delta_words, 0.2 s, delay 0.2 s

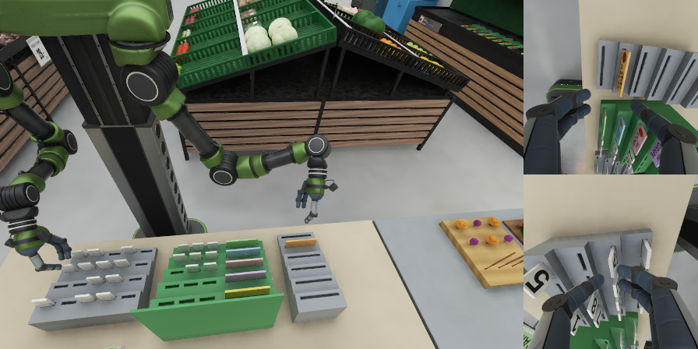R -604 791 342, 28 95 -13, -8 15 99, 18, tips 0 -18 145, 12 17 146, -12 17 147. L 189 713 506, -15 97 -19, 14 -17 -98, 56, tips 0 37 145, 12 -36 147, -12 -35 146. Base. Camera 1730, 4 72 69, 100 -5 0

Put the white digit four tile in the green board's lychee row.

R down 9 near 1 open 1t500500500i500500501m500500500 L right 0 open 1t500500500i500500500m500500500 B500500500
